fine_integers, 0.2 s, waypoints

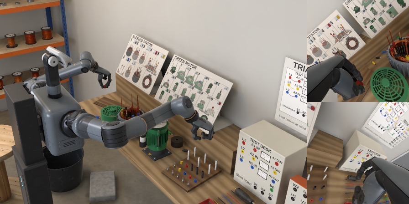R 564 -474 294, -1 -1 -100, 88 -47 0, 6, tips 17 31 108, 25 62 109, 6 44 75, -13 40 66. L 473 373 238, -1 0 -100, -100 1 1, 9, tips 17 -32 124, 24 -57 125, 6 -59 125, -13 -42 56. Base. Camera -402 -1595 1292, 46 74 -48, 85 -53 0
56402,-47443,29357,26853,16193,-229,566,1672,3059,10764,2530,6186,10907,560,4365,7492,-1308,3982,6615,47286,37335,23829,22086,-22324,-101,927,1667,-3208,12383,2437,-5688,12478,560,-5880,12495,-1349,-4207,5642,0,0,0

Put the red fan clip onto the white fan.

56421,-47483,29404,26956,16102,-156,640,1681,3067,10765,2470,6255,10918,560,4366,7503,-1329,3988,6585,48697,29363,28947,18791,-25122,-44,0,1835,-4936,11826,2337,-4885,12195,560,-4968,12095,-1330,-4172,5707,-3,1,3
